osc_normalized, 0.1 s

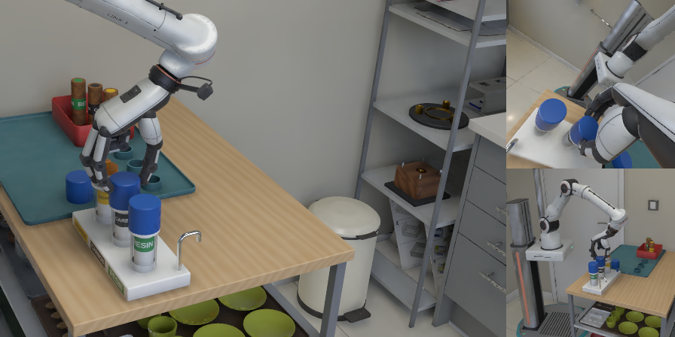R 481 -252 174, 0 -1 -100, -92 40 0, 50, tips 19 31 176, 34 102 178, 9 102 178, -14 57 90, -30 56 81. Base. Camera -385 -1318 915, 67 58 -46, 68 -73 8

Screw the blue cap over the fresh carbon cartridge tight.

[0.000, 0.000, 0.000, 0.000, 0.000, 0.000, 0.49, 0.000, 0.000, 0.000, 0.000, 0.000, 0.000, 0.000, 0.000, 0.000, 0.000, 0.000, -0.006, 0.000, 0.000, 0.000, 0.000, 0.000, 0.000]
